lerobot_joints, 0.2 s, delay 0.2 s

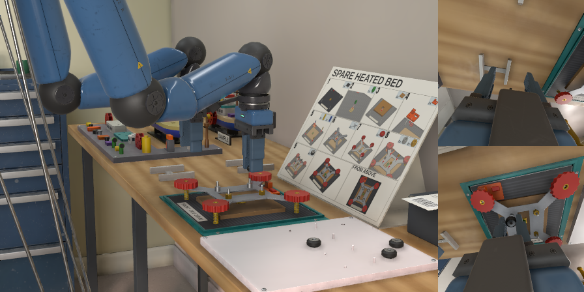R joints -25 18 89 0 -106 25, 498 -23 73, 0 0 -100, -1 -100 0, 23. L joints 1 3 108 0 -111 -2, 447 226 75, 0 1 -100, -1 -100 -1, 64. Torso joints 727. Base. Camera -97 -1289 405, 37 91 -20, 93 -38 0
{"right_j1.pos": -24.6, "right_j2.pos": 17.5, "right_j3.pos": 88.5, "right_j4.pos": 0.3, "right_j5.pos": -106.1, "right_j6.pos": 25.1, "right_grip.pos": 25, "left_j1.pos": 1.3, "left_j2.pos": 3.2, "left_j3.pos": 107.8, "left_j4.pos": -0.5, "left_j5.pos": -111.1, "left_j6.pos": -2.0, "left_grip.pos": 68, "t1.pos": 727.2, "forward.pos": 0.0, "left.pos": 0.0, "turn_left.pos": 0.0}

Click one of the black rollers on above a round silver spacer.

{"right_j1.pos": -25.1, "right_j2.pos": 16.3, "right_j3.pos": 88.4, "right_j4.pos": -0.2, "right_j5.pos": -104.5, "right_j6.pos": 25.4, "right_grip.pos": 0, "left_j1.pos": 1.3, "left_j2.pos": 3.2, "left_j3.pos": 107.8, "left_j4.pos": -0.5, "left_j5.pos": -111.1, "left_j6.pos": -2.0, "left_grip.pos": 68, "t1.pos": 727.2, "forward.pos": 0.0, "left.pos": 0.0, "turn_left.pos": 0.0}
